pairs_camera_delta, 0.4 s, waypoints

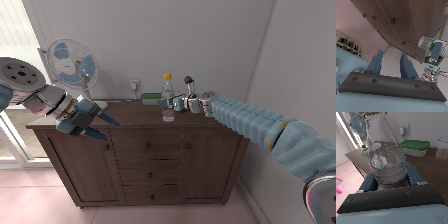R -12 -52 556, -71 -11 70, 69 -30 66, 65. L -193 59 382, 47 52 72, 57 -80 20, 45. Camera 1100, 0 -91 -41

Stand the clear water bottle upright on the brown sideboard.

R: position x=-3 y=-36 z=+87 rotation rx=+0.4 ry=+3.1 rz=+1.9 grip=-10 | L: position x=+0 y=+0 z=+0 rotation rx=-0.1 ry=+0.0 rz=+0.0
